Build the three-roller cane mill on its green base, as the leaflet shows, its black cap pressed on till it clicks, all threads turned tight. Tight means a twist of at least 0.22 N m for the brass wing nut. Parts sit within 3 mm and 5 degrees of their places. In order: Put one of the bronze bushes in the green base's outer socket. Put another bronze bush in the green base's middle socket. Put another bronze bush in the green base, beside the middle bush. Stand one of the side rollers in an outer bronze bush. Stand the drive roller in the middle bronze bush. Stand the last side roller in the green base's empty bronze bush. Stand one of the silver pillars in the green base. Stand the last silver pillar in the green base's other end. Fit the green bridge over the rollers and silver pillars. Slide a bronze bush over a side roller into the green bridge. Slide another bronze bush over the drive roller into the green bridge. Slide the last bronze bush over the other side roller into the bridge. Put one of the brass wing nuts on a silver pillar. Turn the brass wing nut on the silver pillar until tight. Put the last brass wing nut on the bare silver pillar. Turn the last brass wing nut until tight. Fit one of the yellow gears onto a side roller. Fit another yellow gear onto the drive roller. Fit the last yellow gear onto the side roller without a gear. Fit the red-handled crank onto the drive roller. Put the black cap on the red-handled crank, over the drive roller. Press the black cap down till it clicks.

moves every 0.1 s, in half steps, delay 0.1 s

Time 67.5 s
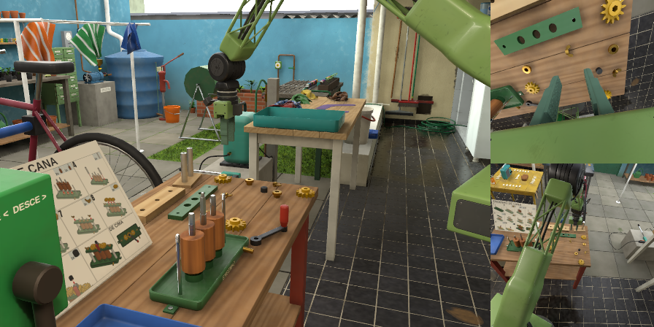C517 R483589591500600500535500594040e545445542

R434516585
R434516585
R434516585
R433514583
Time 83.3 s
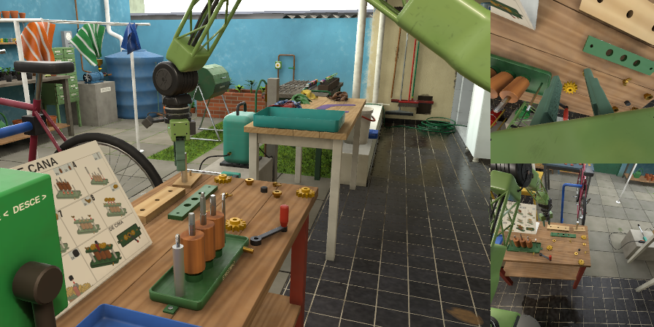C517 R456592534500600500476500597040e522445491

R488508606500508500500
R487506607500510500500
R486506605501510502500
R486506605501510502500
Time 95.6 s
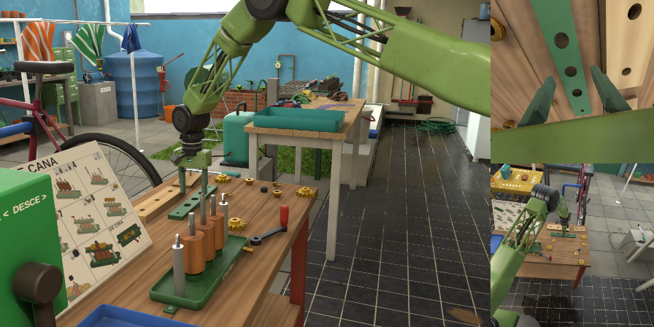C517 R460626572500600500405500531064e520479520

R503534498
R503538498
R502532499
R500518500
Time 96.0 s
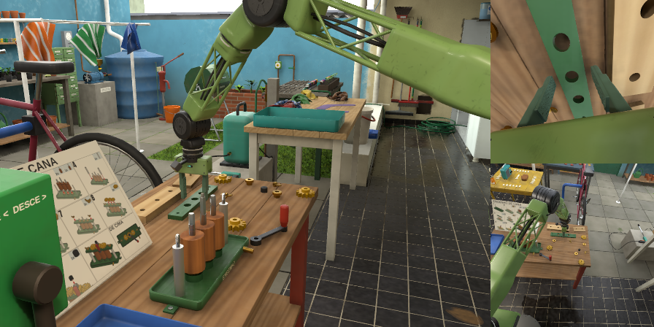C517 R460632571500600500405500531064e519484521

R500508500
hold
R501500502500502500460
R500500500500502500460
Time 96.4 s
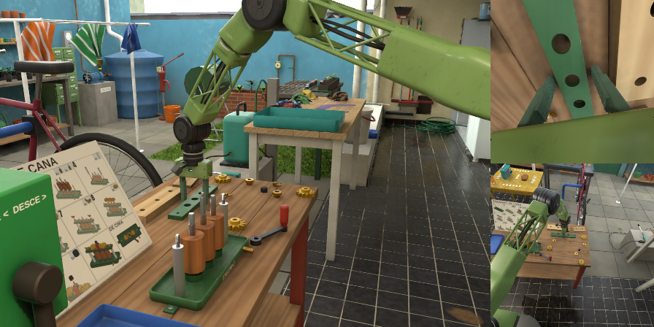C517 R460634571500600500405500531064e519484521

R500500500500500500460
R500500500500500500460
R500500500500500500490
R500500500500500500490
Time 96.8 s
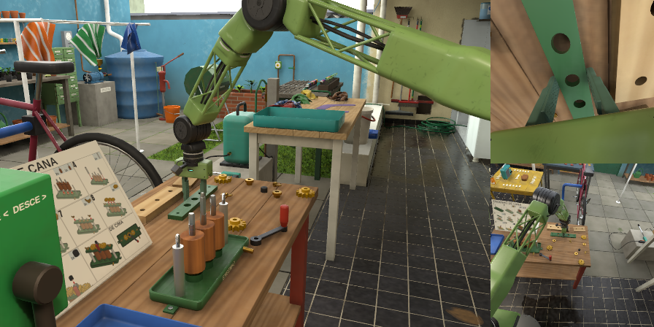C517 R460634571500600500405500532048e519484521

R500500500500500500490
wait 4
R500484500
R501464497
R502436484
R505418468
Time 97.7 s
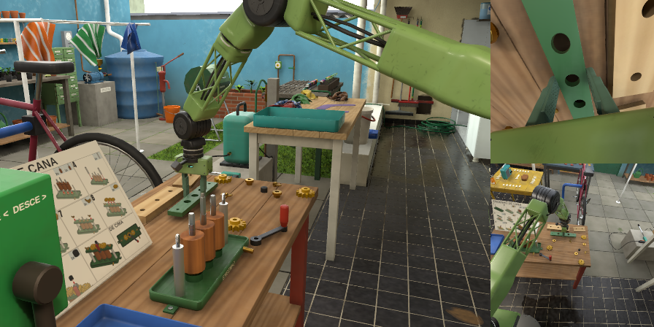C517 R461627570500600500405500532048e520479519

R509420441
R514434419
R514446405
R516450401
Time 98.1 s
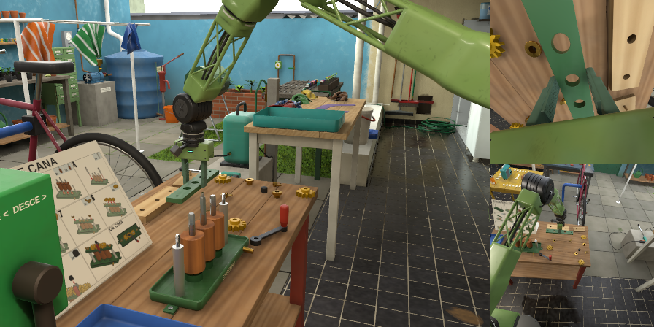C517 R463613554500600500405500532048e522461508

R518452400
R518452400
R516450401
R516450401500502500500
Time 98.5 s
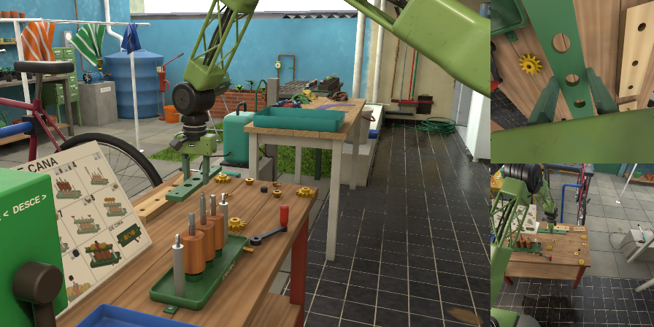C517 R467603533500600500405500532048e523446495

R516452401
R518452400
R516452401
R515452399
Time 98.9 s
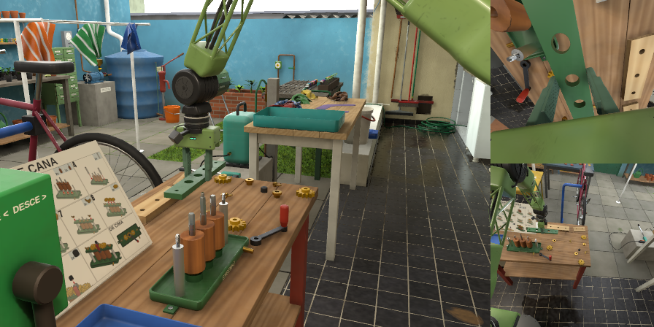C517 R471593511499600501406499533048e526433480

R516450401
R516450401
R516452401
R516454401499502498500
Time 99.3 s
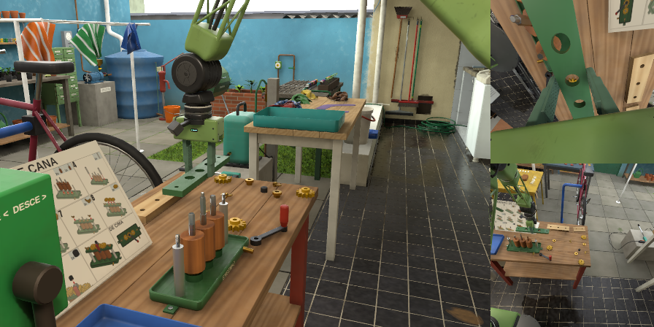C517 R474583490500600501406499533048e530421465

R516456408
R513466417
R509490437
R506514458
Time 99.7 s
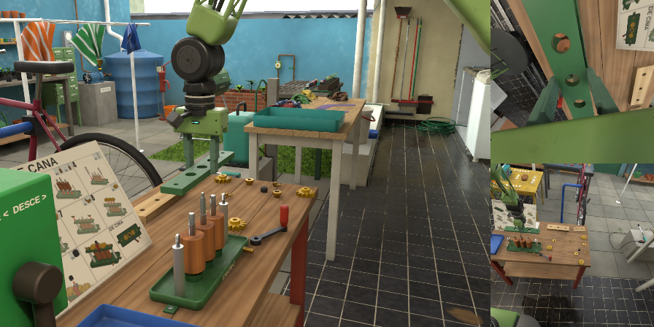C517 R477577472500600501406500534048e533414452

R505526478
R502526492
R499516498
hold
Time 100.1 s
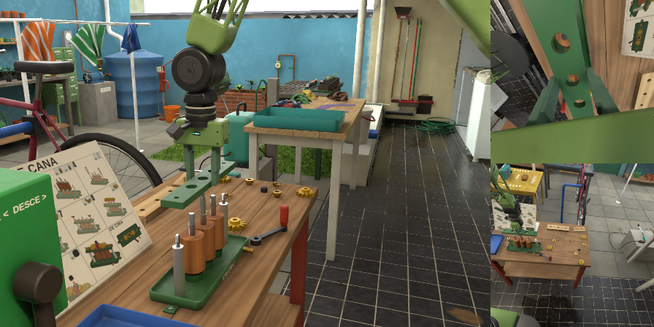C517 R478582469500600500406500534048e530417452

hold
hold
R500498500
hold
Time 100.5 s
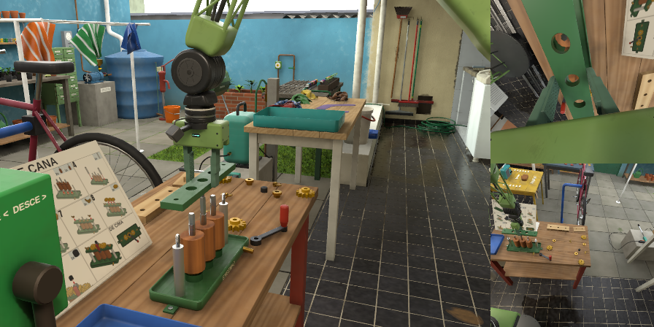C517 R478582469500600500406500534048e530417452

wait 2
R500510500
R499526498
R499544498
R499552498
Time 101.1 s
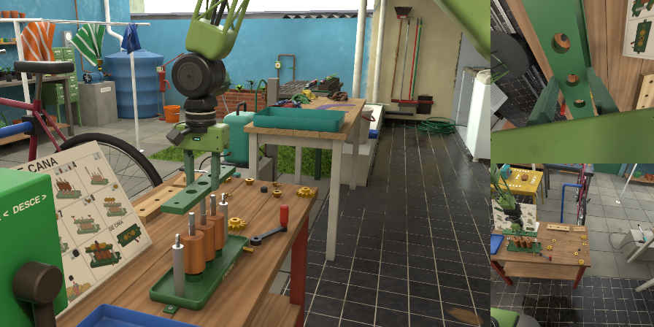C517 R478587469500600500406500534048e526421453

R500546500
R500534500
R502522499
R500518500
